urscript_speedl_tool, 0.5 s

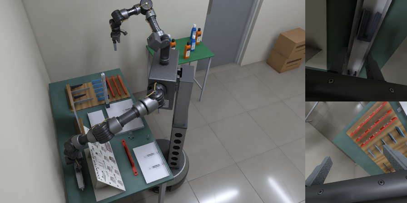R -268 1172 1803, 0 100 0, -13 0 -99, 110. L -488 1539 888, -9 98 19, -92 -1 -40, 38. Base. Camera 2428, 2 72 70, 100 -3 0

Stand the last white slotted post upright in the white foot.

speedl(in_tool([0.000, 0.000, 0.000, 0.00, 0.00, 0.00]), a=5) # right
rq_move(0) # right
speedl(in_tool([-0.043, -0.009, -0.196, -0.01, 0.01, 0.12]), a=5) # left
rq_move(190) # left
set_base([0.000, 0.000, 0.000])
